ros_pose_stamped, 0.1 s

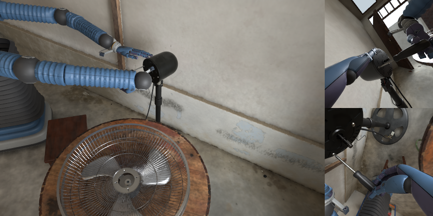R 868 -505 834, -40 92 -5, -1 -6 -100, 22, tips 16 24 145, 23 61 142, 6 61 142, -10 45 133. L 963 -400 795, 36 -53 -77, -68 42 -61, 33, tips 62 -120 84, 27 -161 111, 4 -176 113, -17 -161 114. Camera 765 -1476 1616, 23 65 -73, 96 -29 5
right_pose: {position: {x: 0.8678, y: -0.5049, z: 0.8342}, orientation: {x: -0.713, y: -0.137, z: 0.150, w: 0.671}}
right_gripper: {position: 0.0218}
right_thumb: {thumb_x: 0.0157, thumb_y: 0.0239, thumb_z: 0.1450}
right_index: {index_x: 0.0229, index_y: 0.0605, index_z: 0.1420}
right_middle: {middle_x: 0.0058, middle_y: 0.0609, middle_z: 0.1422}
right_ring: {ring_x: -0.0104, ring_y: 0.0452, ring_z: 0.1334}
left_pose: {position: {x: 0.9626, y: -0.4002, z: 0.7950}, orientation: {x: -0.421, y: 0.840, z: -0.339, w: 0.043}}
left_gripper: {position: 0.0334}
left_thumb: {thumb_x: 0.0618, thumb_y: -0.1201, thumb_z: 0.0837}
left_index: {index_x: 0.0269, index_y: -0.1612, index_z: 0.1106}
left_middle: {middle_x: 0.0038, middle_y: -0.1758, middle_z: 0.1132}
left_ring: {ring_x: -0.0170, ring_y: -0.1610, ring_z: 0.1140}

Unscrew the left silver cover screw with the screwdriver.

right_pose: {position: {x: 0.8705, y: -0.5045, z: 0.8327}, orientation: {x: -0.713, y: -0.137, z: 0.150, w: 0.671}}
right_gripper: {position: 0.0073}
right_thumb: {thumb_x: 0.0190, thumb_y: 0.0537, thumb_z: 0.1428}
right_index: {index_x: 0.0207, index_y: 0.0437, index_z: 0.1351}
right_middle: {middle_x: 0.0061, middle_y: 0.0512, middle_z: 0.1381}
right_ring: {ring_x: -0.0104, ring_y: 0.0454, ring_z: 0.1335}
left_pose: {position: {x: 0.9741, y: -0.3960, z: 0.7721}, orientation: {x: -0.413, y: 0.863, z: -0.280, w: 0.078}}
left_gripper: {position: 0.0180}
left_thumb: {thumb_x: 0.0615, thumb_y: -0.1208, thumb_z: 0.0835}
left_index: {index_x: 0.0230, index_y: -0.1359, index_z: 0.1319}
left_middle: {middle_x: -0.0008, middle_y: -0.1443, middle_z: 0.1404}
left_ring: {ring_x: -0.0170, ring_y: -0.1620, ring_z: 0.1130}
